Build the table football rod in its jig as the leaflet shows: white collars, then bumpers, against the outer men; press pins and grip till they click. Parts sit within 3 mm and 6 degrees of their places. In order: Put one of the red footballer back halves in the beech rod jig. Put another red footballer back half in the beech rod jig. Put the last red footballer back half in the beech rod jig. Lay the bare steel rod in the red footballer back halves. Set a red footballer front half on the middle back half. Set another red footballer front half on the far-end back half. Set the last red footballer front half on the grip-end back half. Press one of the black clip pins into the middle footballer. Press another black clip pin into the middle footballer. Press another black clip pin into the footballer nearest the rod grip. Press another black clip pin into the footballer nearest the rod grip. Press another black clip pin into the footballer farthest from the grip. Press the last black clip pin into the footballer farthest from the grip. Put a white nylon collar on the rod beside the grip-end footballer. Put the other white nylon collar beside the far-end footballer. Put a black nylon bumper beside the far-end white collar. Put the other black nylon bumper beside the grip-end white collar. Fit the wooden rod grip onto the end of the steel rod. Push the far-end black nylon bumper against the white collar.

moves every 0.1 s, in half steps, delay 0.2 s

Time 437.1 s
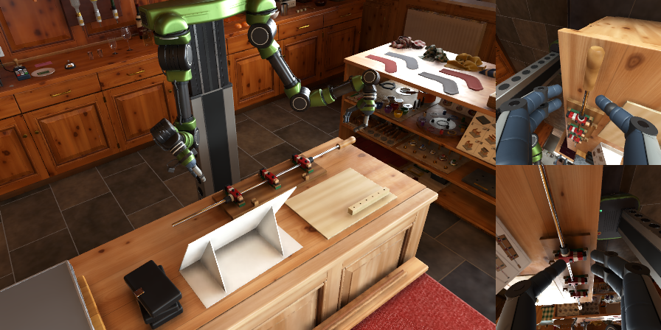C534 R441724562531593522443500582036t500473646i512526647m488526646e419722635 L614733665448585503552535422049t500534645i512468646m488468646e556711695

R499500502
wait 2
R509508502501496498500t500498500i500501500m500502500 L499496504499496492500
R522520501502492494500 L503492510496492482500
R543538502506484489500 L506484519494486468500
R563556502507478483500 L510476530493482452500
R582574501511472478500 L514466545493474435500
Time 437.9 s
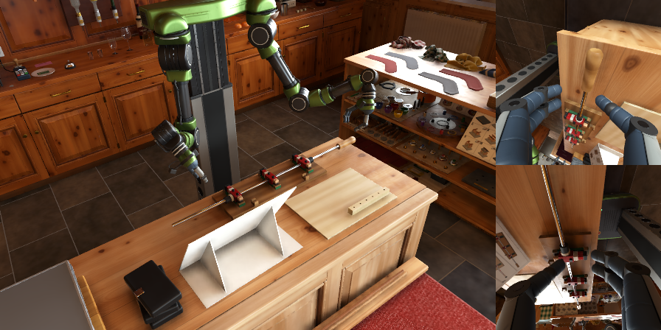C534 R444726562532592523441500581038t500472646i512527647m488527647e419722635 L615733665452588501556531423049t500534645i512468646m488468646e554711696

R590586502512472474500 L517456557494466421500
R584588500511474476500 L520444570494462414500
R570582502510480480500 L523436579499460410500
R546564502508488486500 L526428589503458408500
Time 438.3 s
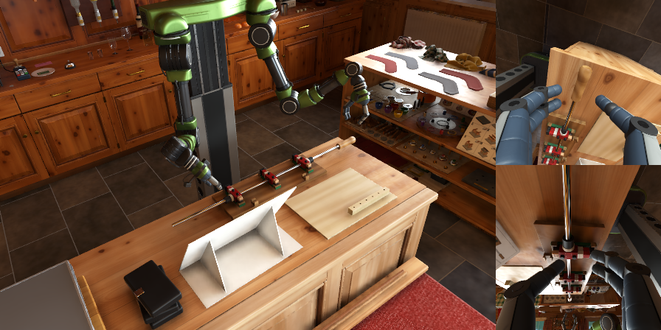C534 R457737563538586534430503571039t500471646i512527647m488527647e420722636 L618728672487599492574504432049t500534645i512468646m488468646e543717700

R526548502 L530424597511458408500
R512530501501498496500 L532420601517460410500
R504518501 L532422601522464417500
L530428594525468426500
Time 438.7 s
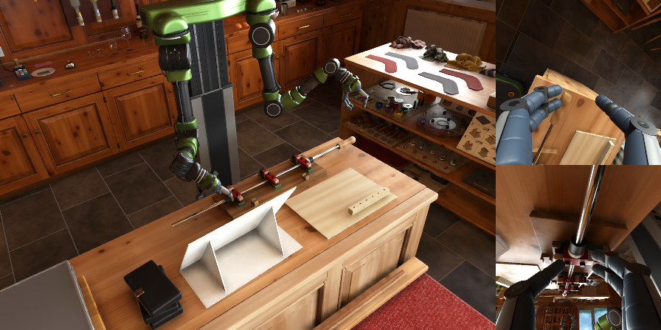C534 R465748563541582541425505566039t500471646i512527647m488527647e421722636 L624717686538592497580466450049t500534645i512468646m488468646e523722704

R499504502 L527436582525474436500
L521450565522480449500
L516464549520484463500
L509478532512490477500
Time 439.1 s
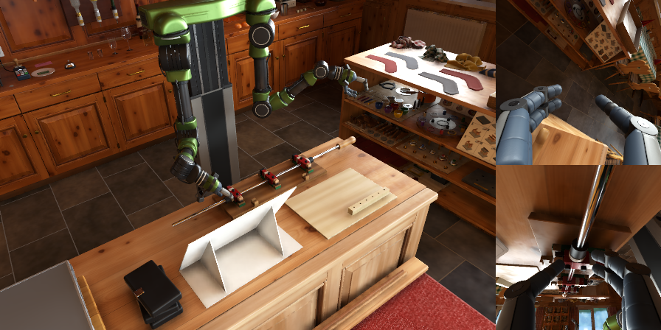C534 R465749563542581540425506566039t500471646i512527647m488527647e421722636 L630705701570570517569442457049t500534645i512468646m488468646e508723706

hold
L502496507
hold
hold
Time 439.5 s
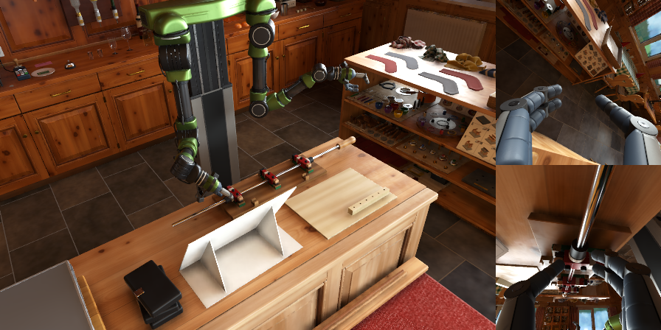C534 R465750563542581540425506566039t500471646i512527647m488527647e420722636 L632701706577559525563436456049t500534645i512468646m488468646e503722706

hold
hold
hold
hold
L500500503
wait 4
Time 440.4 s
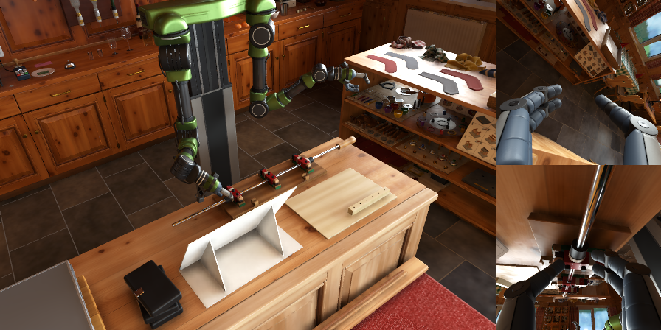C534 R465750563542582540425506566039t500471646i512527647m488527647e420722636 L632701706577558525563436456049t500534645i512468646m488468646e504722706

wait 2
R496514499
R492526497
R491536498
R493538500
R497532500
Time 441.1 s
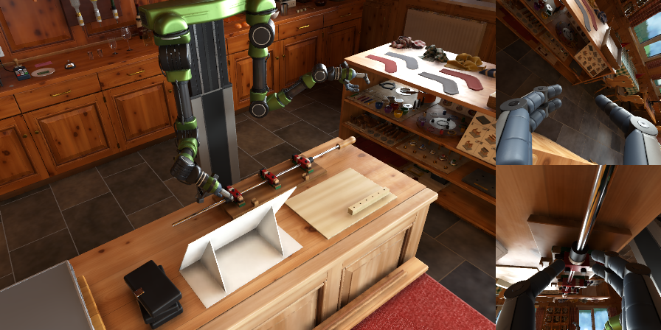C534 R465751563542581540425506566039t500471646i512527647m488527647e420722636 L632701706577558525563436456049t500534645i512468646m488468646e504722706

R497524500t500504500i500495500m500496500
R499514502t500505500m500495500
Rt500505500i500495500m500495500
R499502502t500505500i500495500m500495500
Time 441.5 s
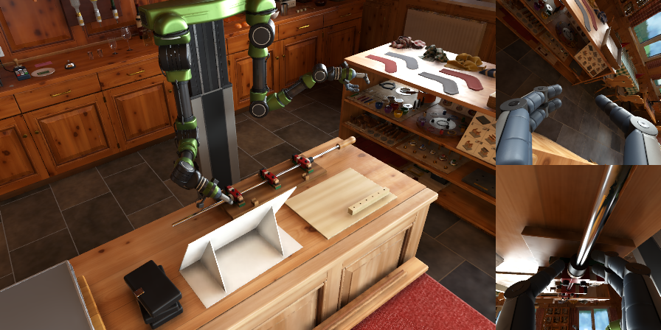C534 R464757562542581540425506566038t500472646i512526647m488527647e420722637 L632701706577558525563436456049t500534645i512468646m488468646e504722706

Rt500505500i500495500m500495500
Rt500502500i500498500m500499500
Rt500506498i500495499m500496499
Rt500503499i500498499m500498499
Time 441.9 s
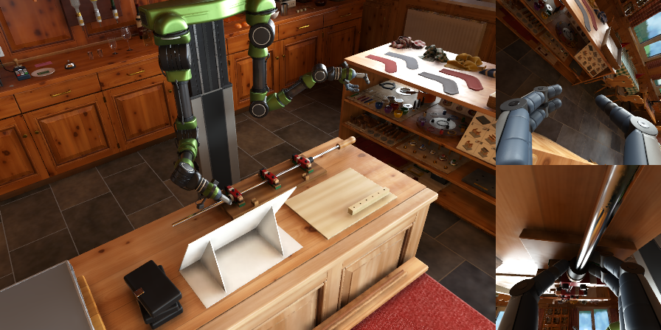C534 R464758562542581540425506566025t500478646i512520647m488521647e420722637 L632701706577558525563436456049t500534645i512468646m488468646e504722706

Rt500507498i500495499m500494499
Rt500511496i500492497m500491497
Rt500512496i500492497m500490497
R500498503t500509497i500495498
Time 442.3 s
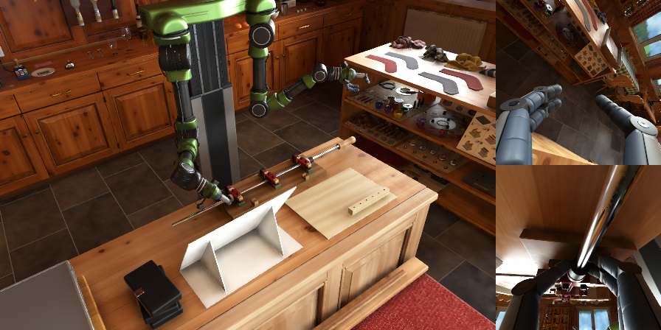C534 R464758562542582540425506566020t500481645i512516646m488519646e420722637 L632701706577558525563436456049t500534645i512468646m488468646e504722706

R502498504t500507498i500498500m500492498
R505498506t500505498i500499500m500493498
R505498506t500504499m500494498
Rt500503499i500501500m500495498
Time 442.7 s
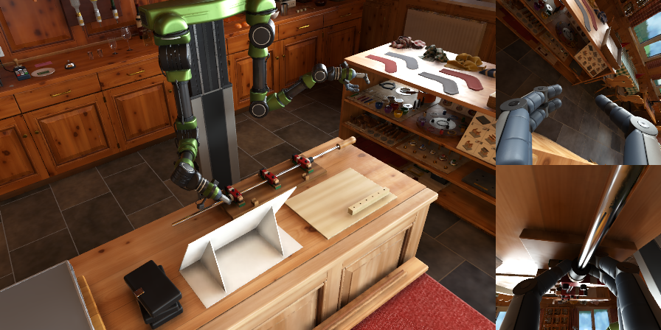C534 R464758562542582540425506566016t500483644i512513645m488519646e420722637 L632701706577558525563436456049t500534645i512468646m488468646e504722706

R502498504t500502500m500496499
Rt500501500i500499500m500499500
Rt500499500i500500499m500501500
Rt500498500i500502500m500502500
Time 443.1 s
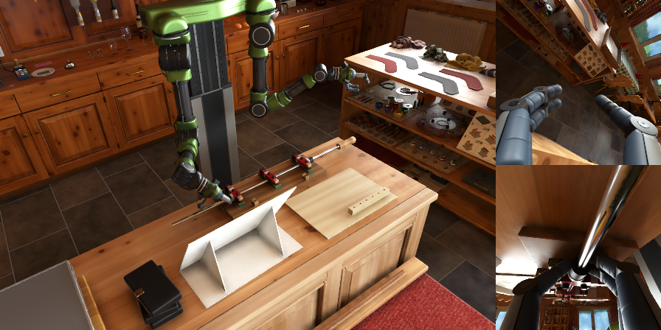C534 R465758563542582540425506566018t500482645i512514645m488520646e420722638 L632701706577558525563436456049t500534645i512468646m488468646e504722706

Rt500497500i500503500m500503500
Rt500496500i500504500m500504500
Rt500492500i500510501m500505500
Ri500510501
